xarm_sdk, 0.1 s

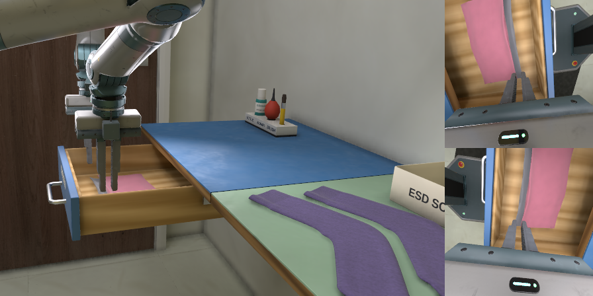R 416 -107 781, 1 11 -99, 100 -2 0, 13. L 417 104 777, 0 -10 -99, -100 2 0, 13. Base. Camera 256 -1054 1139, 40 88 -27, 92 -40 6
right.set_servo_cartesian([416.0, -106.7, 780.7, 179.8, -6.1, 88.9])
right.set_gripper_position(90)
left.set_servo_cartesian([416.7, 104.2, 776.6, -179.9, -5.9, -91.0])
left.set_gripper_position(88)
base.move(0.0, 0.0, 0.0)

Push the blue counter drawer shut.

right.set_servo_cartesian([431.2, -107.5, 846.4, 180.0, -6.1, 88.9])
left.set_servo_cartesian([428.8, 101.4, 839.2, -180.1, -5.8, -91.0])
base.move(-0.1, 0.0, 0.0)
